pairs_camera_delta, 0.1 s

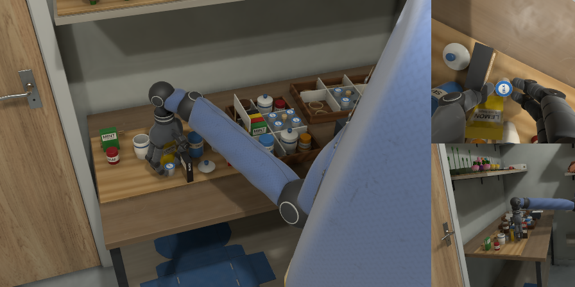R -147 66 1471, 2 78 63, -78 41 -48, 34, tips 0 -29 176, 15 28 178, -15 28 178. Base. Camera 1021, -2 -78 -63

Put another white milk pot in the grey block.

position x=+0 y=+4 z=+3 rotation rx=+0.0 ry=-0.1 rz=+0.1 grip=+1 thumb thumb_x=+0 thumb_y=+0 thumb_z=+0 index index_x=+0 index_y=+0 index_z=+0 middle middle_x=+0 middle_y=+0 middle_z=+0 | base forward=+0 left=+0 turn_left=+0.0
